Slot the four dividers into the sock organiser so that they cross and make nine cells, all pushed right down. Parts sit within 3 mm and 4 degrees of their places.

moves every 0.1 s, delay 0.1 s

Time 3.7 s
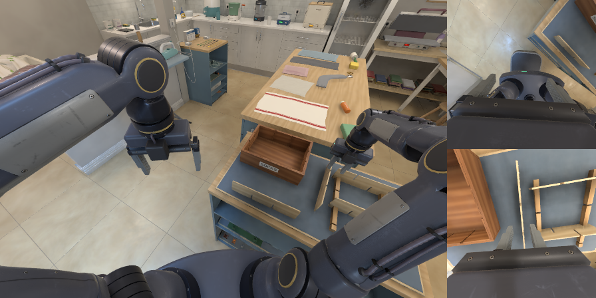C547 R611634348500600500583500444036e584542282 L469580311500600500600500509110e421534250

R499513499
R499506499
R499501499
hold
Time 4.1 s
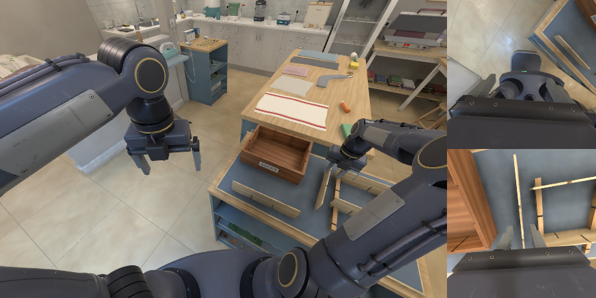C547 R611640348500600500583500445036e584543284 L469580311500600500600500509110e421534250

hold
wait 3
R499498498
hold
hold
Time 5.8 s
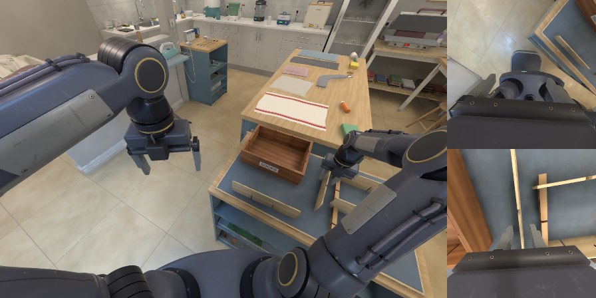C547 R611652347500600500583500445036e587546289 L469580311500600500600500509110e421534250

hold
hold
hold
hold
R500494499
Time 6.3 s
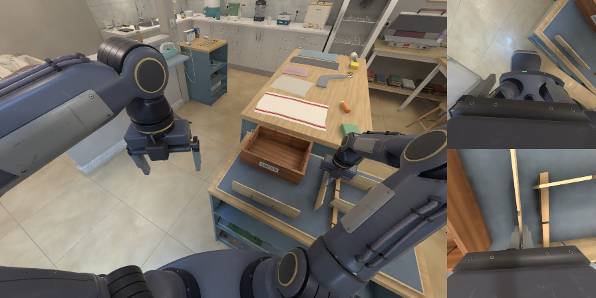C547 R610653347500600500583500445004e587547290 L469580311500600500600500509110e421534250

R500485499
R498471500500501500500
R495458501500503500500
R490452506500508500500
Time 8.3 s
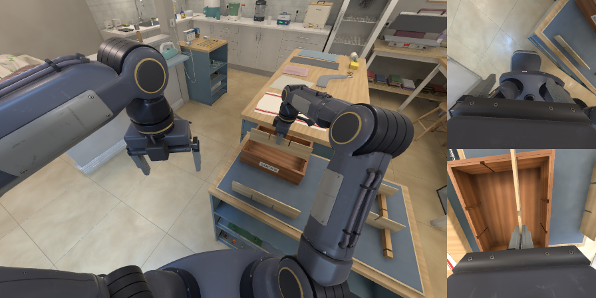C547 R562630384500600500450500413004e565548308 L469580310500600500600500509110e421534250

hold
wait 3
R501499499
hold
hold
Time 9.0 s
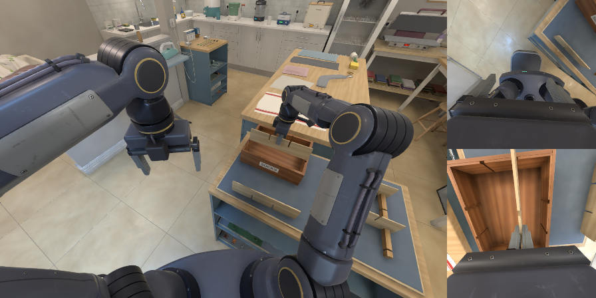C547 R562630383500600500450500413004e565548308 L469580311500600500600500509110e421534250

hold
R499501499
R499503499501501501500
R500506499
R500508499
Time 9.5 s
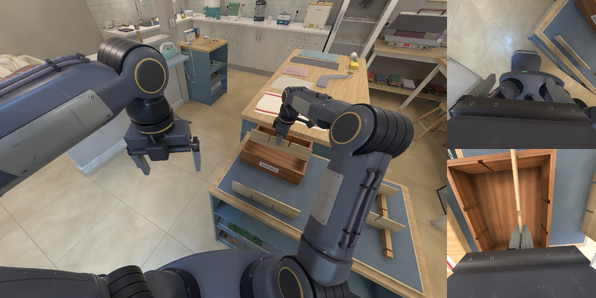C547 R562631384499600500450500414004e566549308 L469580311500600500600500509110e421534250

R499509499
R499510499
R500514499
R500519499
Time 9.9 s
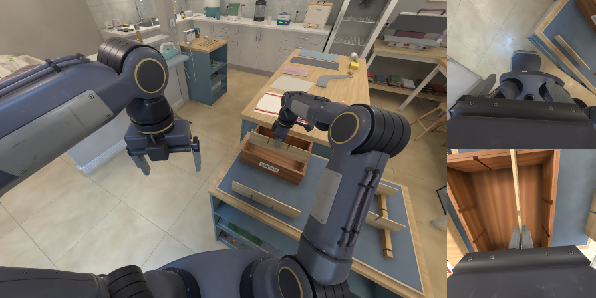C547 R562637384499600500450500413004e565550310 L469580311500600500600500509110e421534250

R500523499
R500523499
R500523499
R500522499
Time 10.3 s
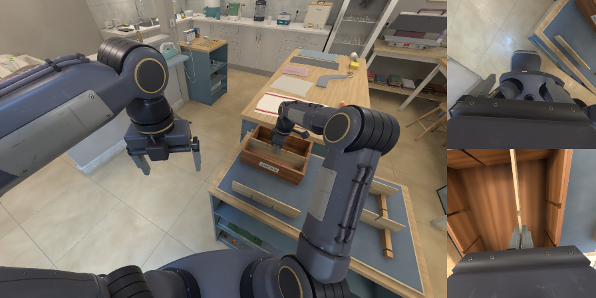C547 R562647383499600500450500414004e565552313 L469580311500600500600500509110e421534250

R500516499
R500509499
R500503499
hold
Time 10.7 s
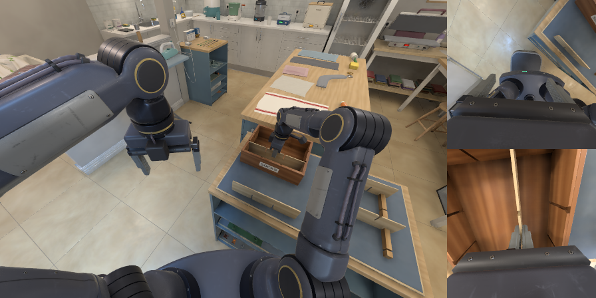C547 R562651384500600501450500414004e565554315 L469580311500600500600500509110e421534250

hold
R500504499500500500511
hold
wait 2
R500500499
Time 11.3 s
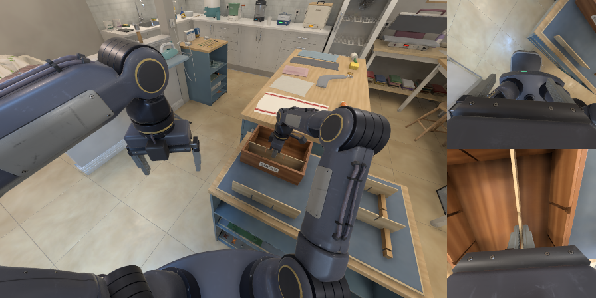C547 R562653384500600500450500413015e565554316 L469580311500600500600500509110e421534250

hold
R500493498500500500508
R500486499
R502474497
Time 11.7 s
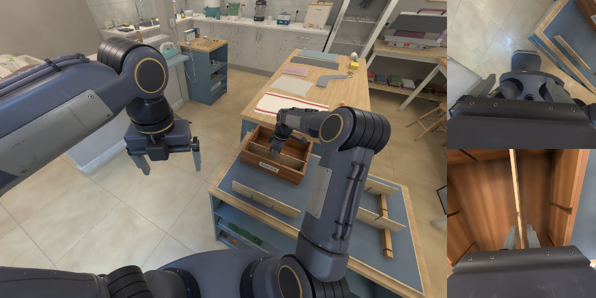C547 R562651383500600500450500414023e565553314 L469580310500600500600500509110e421534250

R506461492
R514460483500500500514
R525470473
R533482465
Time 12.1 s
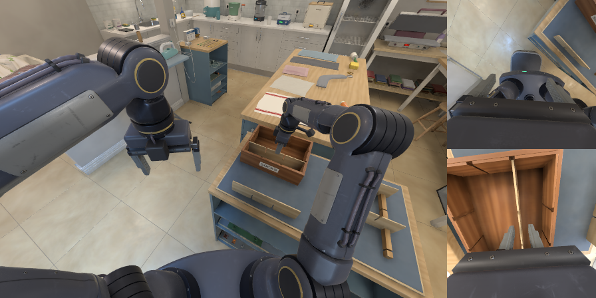C547 R567636378499600501450500413037e568546304 L469580310500600500600500509110e421534250

R536491462
R536496461
R537498461
R536499461
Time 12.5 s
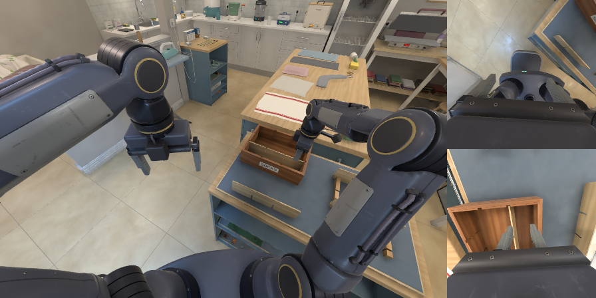C547 R581633364499600500450500413037e573541293 L469580311500600500600500509110e421534250

R536499461
R536499461
R536499461500499499500
R536500461
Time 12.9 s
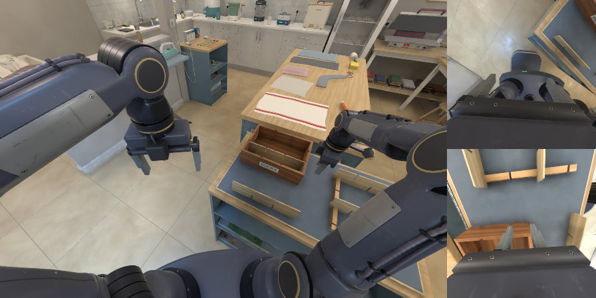C547 R597632347499600501450500413037e577538280 L469580311500600500600500509110e421534250

R537499461
R537499460499500500500
R536499460
R535501462
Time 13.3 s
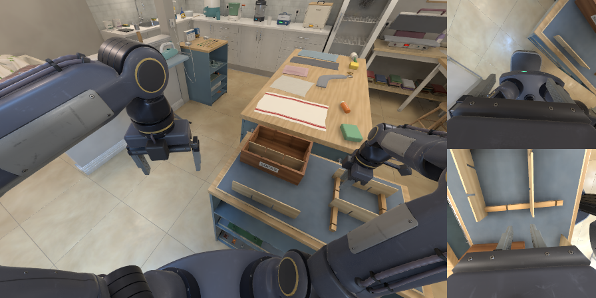C547 R613633331500600500451500413037e578537271 L469580311500600500600500509110e421534250

R534502463
R529505468
R523510475
R514513485
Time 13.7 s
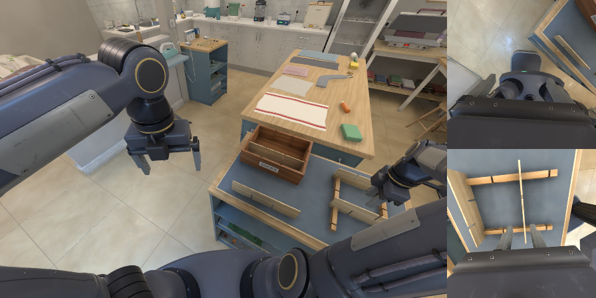C547 R629635314500600500451500413037e579537269 L469580311500600500600500509110e421534250

R506512493
R500508497
R499503499
hold
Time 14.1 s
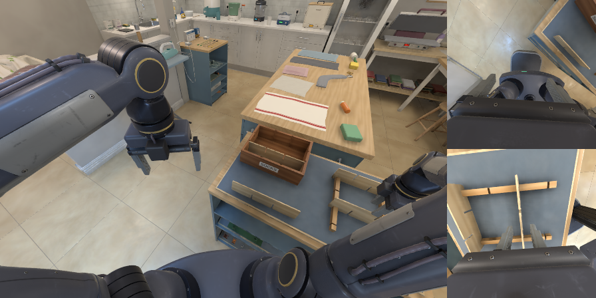C547 R631639311500600500451500413037e580537271 L469580311500600500600500509110e421534250

hold
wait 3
R499500500
hold
hold
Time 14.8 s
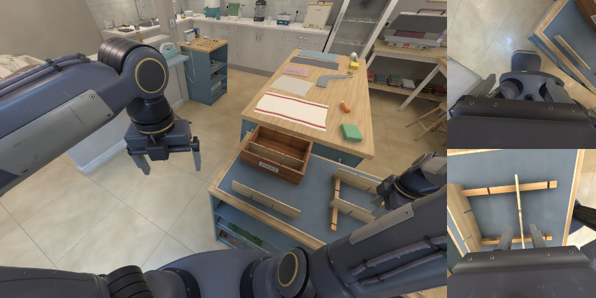C547 R631639312500600500451500413037e580538271 L469580311500600500600500509110e421534250

R499499499
hold
R499500499
R499505499
R499512500
R499521500
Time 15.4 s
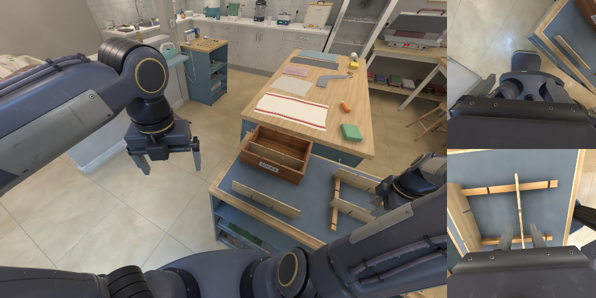C547 R631641312500600500451500413037e581538273 L469580311500600500600500509110e421534250

R499528500500500500480
R499524500
R500516499500500499464
R499508499
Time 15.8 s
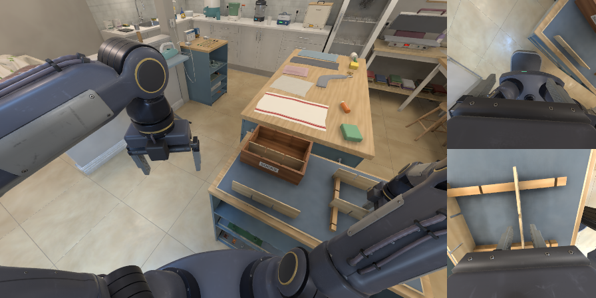C547 R631652312500600499451499413037e584541279 L469580311500600500600500509110e421534250

hold
hold
hold
hold
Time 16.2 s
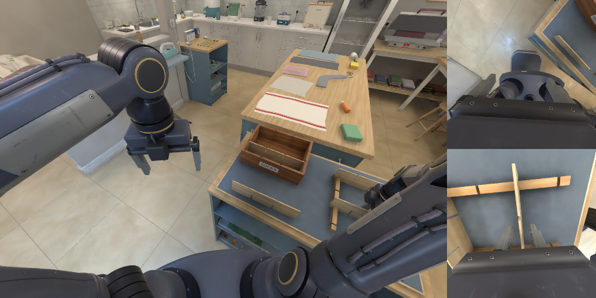C547 R631653312500600499451500413032e584541279 L469580311500600500600500509110e421534250

hold
hold
R500497499
R499490499
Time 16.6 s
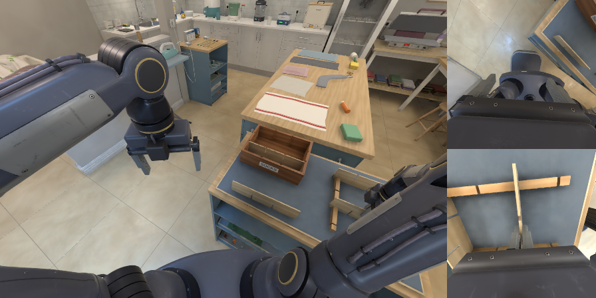C547 R631653312500600499451500413004e584541279 L469580311500600500600500509110e421534250

R499481499
R498467501500499500500
R496455504500497500500
R490452511500492500500
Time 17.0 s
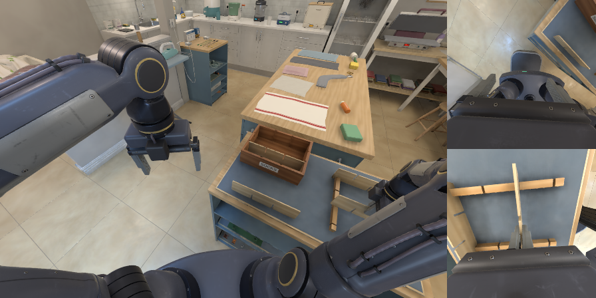C547 R631643313500600500452500412003e580538271 L469580311500600500600500509110e421534250

R483457519500487501500
R477468529500482501500
R472478536500478500500
R470489539500476500500
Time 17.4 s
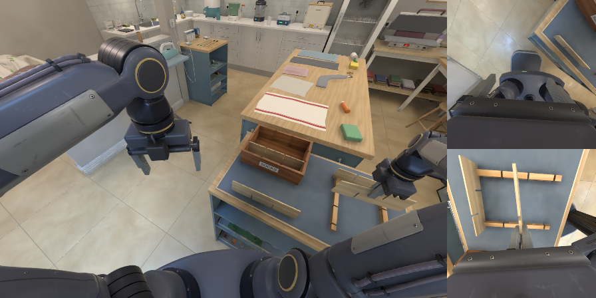C547 R623626323500600500473500404003e578536268 L469580311500600500600500509110e421534250

R469495541500475500500
R469498541500475500500
R468499541501475500500
R467500541501474500500
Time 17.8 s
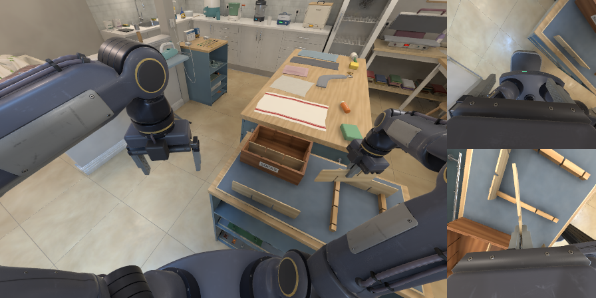C547 R609624341500600499510499401003e578538276 L469580311500600500600500509110e421534250

R468499541500475500500e502508526
R469499540500475500500
R469500540501475501500
R467499541501474501500
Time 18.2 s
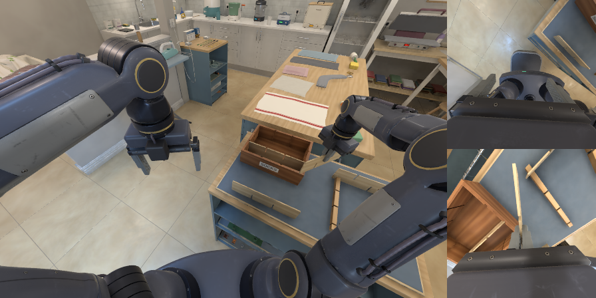C547 R596624359500600499547499412003e578542289 L469580311500600500600500509110e421534250

R468499541500475500500
R469501539500476500500
R473503535501478500500
R478505529501482500500
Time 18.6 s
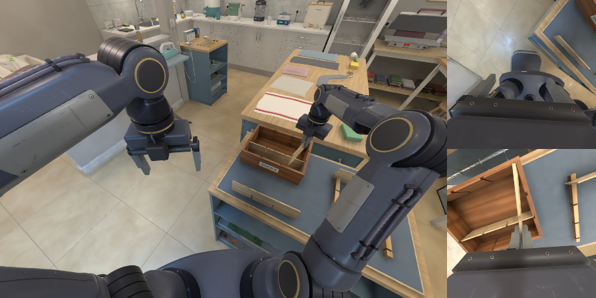C547 R582625377500600499577500436003e575548303 L469580311500600500600500509110e421534250

R483508522501486500500
R490510512501492500500
R496509504500497500500
R499505499
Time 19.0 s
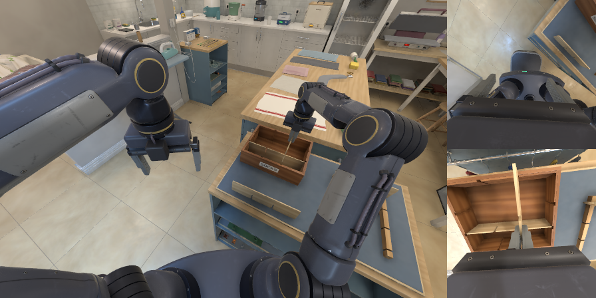C547 R576628385500600500587500450003e574552309 L469580310500600500600500509110e421534250

hold
hold
hold
hold
R500501498501500499500
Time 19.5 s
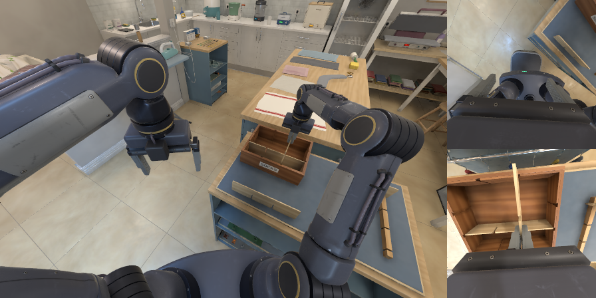C547 R576630386500600500587500450003e574552309 L469580310500600500600500509110e421534250

R501503497
R501505498
R500508499
R499509499
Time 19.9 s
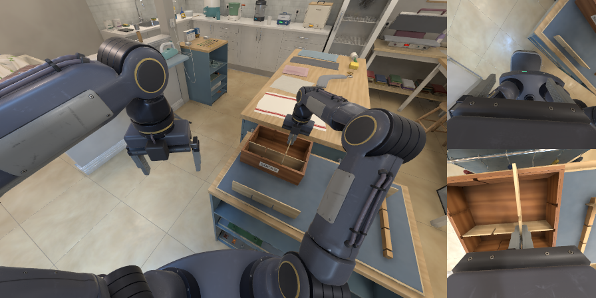C547 R576632385501600500587500450003e574552309 L469580311500600500600500509110e421534250

R499510499
R500514499
R500519499
R500522499
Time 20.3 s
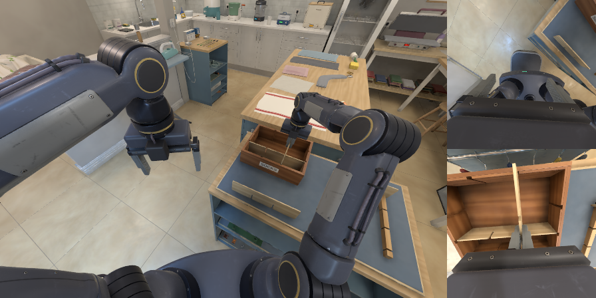C547 R576639385501600500587500450003e574554311 L469580311500600500600500509110e421534250

R500524499
R500524499
R500521499
R499516499
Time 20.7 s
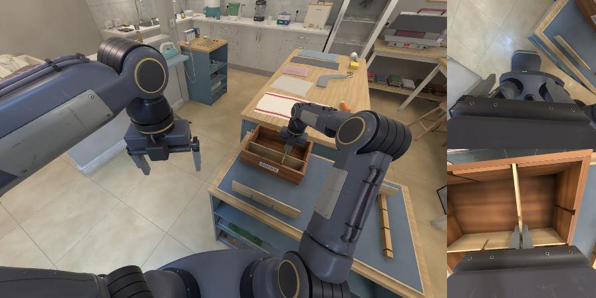C547 R576649385501600501587500450003e575557314 L469580311500600500600500509110e421534250

R499510499
R500503499
hold
hold
R500503499500500500511
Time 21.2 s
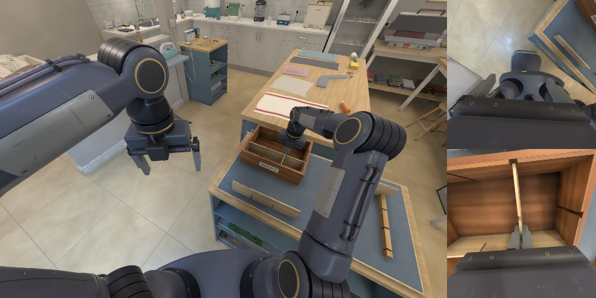C547 R576651386500600500587500450003e575557315 L469580311500600500600500509110e421534250

hold
hold
hold
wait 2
R500494498500500500508
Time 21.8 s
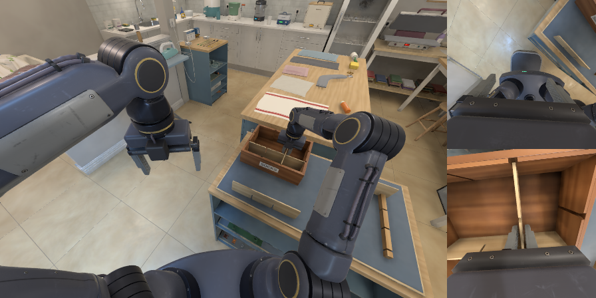C547 R576652385500600500587500450014e575558315 L469580311500600500600500509110e421534250

R500486498
R500473499
R501459499501499500500
R511460493500493500514
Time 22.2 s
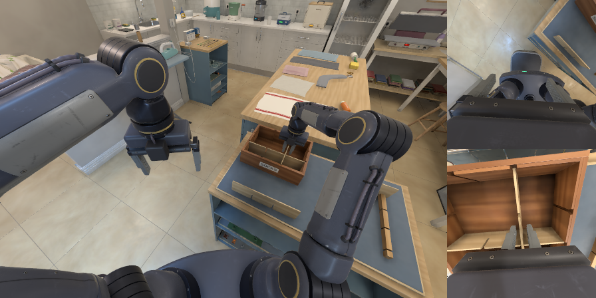C547 R576644385500600500587500451022e575556313 L469580310500600500600500509110e421534250

R528471484500483500500
R541484478500476500500
R545491475500473500500
R546496474499471500500
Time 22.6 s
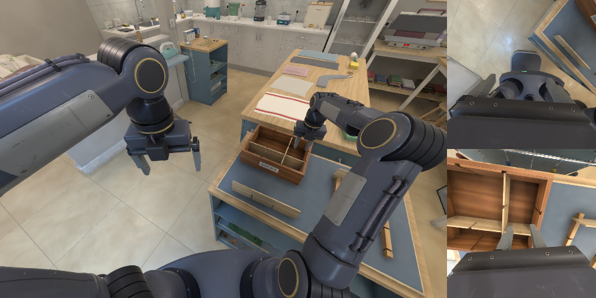C547 R590633378500600501597500476036e579551305 L469580310500600500600500509110e421534250

R546498475499471499500
R545499476500472500500
R545499475500472500500
R547499474500472500500
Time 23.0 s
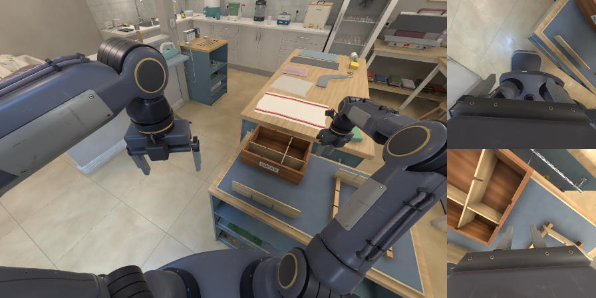C547 R612633366500600500597500524036e588550295 L469580311500600500600500509110e421534250

R546499475500471499500
R545500475500472499500
R545500475500472500500
R544500476500472500500
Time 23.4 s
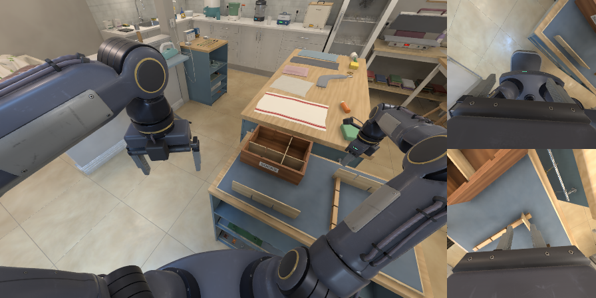C547 R633633356500600500578500562036e595552290 L469580311500600500600500509110e421534250

R541502477500474500500
R536505480500478499500
R528510484500482499500
R516512490500488500500
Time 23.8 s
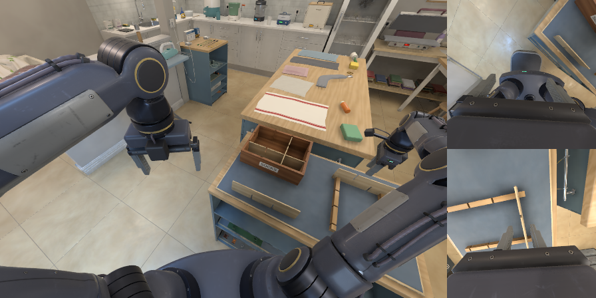C547 R649636347500600500553500585036e601556289 L469580311500600500600500509110e421534250

R507511495
R501507498
R499503499
hold
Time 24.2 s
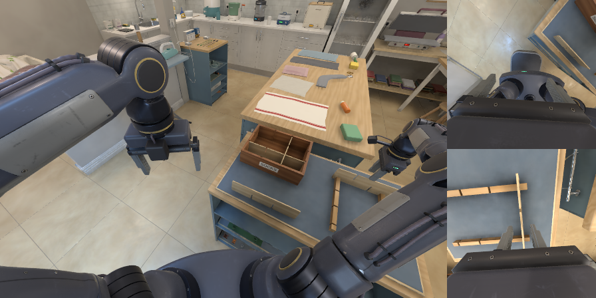C547 R651639346499600500549500587036e602558289 L469580311500600500600500509110e421534250

hold
hold
R498505499
R498512499
R499521500
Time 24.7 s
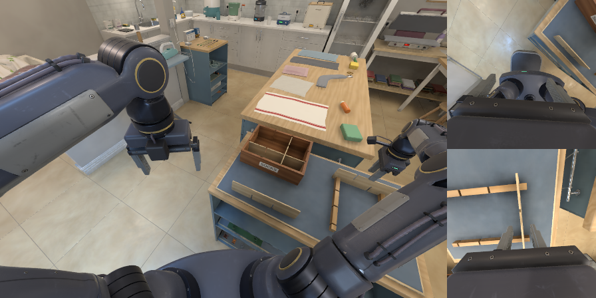C547 R651641346499600500549500587036e603559290 L469580311500600500600500509110e421534250

R499527500500500499480e508510502
R499524499e507509501
R499515499500500500464e504506502
R499507499
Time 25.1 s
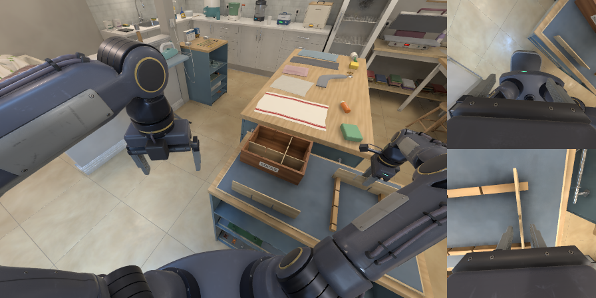C547 R651651347500600500549500587036e605562290 L469579311500600500600500509110e421534250

hold
hold
R499497499
R499490499
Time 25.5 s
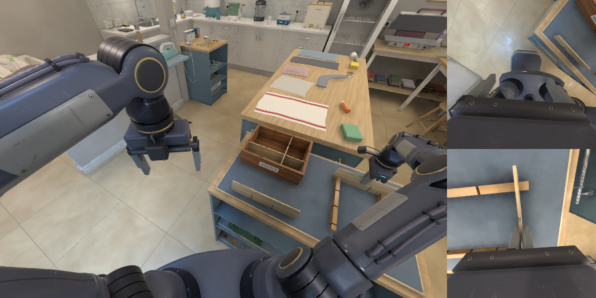C547 R651653347500600500549501587004e606563291 L469580311500600500600500509110e421534250

R499480499
R497465500501501500500
R493454502501503500500
R484451507500507500500
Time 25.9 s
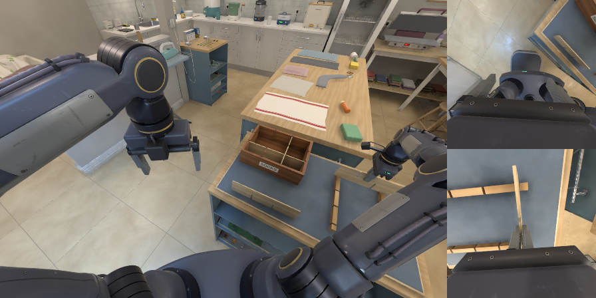C547 R650645347500600500550500587003e604560289 L469580311500600500600500509110e421534250

R474457512499511500500
R465468518500516500500
R458479521500520500500
R454489522500522500500
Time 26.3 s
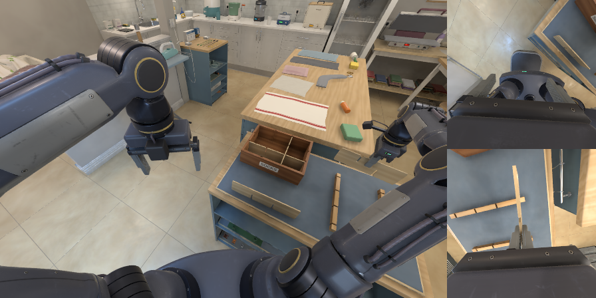C547 R638626354500600500567500575003e595552289 L469580311500600500600500509110e421534250

R452494524500523500500
R451497525500523501500
R452499524500522501500
R452499523500523500500
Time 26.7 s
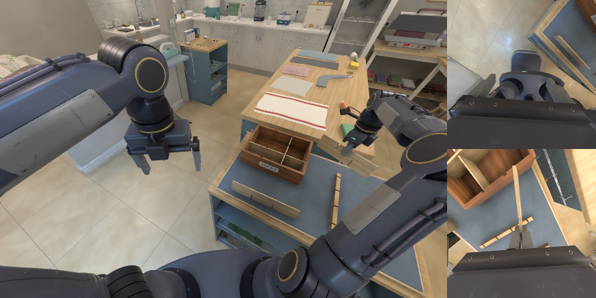C547 R620624363500600500586500552003e590550292 L469580311500600500600500509110e421534250

R453499523500523500500
R452499524501523500500
R454499524501522500500
R452499524500522501500
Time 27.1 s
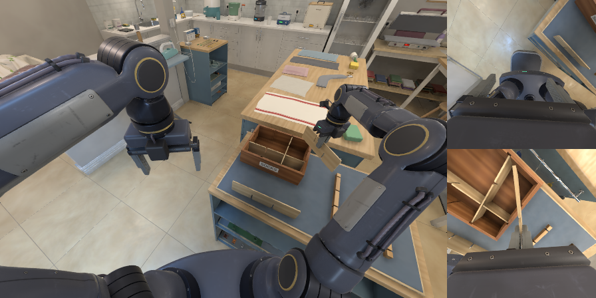C547 R597624375500600500599500515003e582550301 L469580311500600500600500509110e421534250

R452499524500523501500
R452499524500523500500
R453499524500523500500
R456501523501522500500
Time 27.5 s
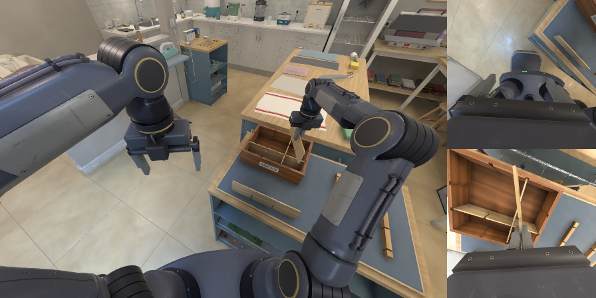C547 R578624385500600500599500485003e576552308 L469580311500600500600500509110e421534250

R459503521501520500500
R464505517500517500500
R474508512500512500500
R485510507501507500500
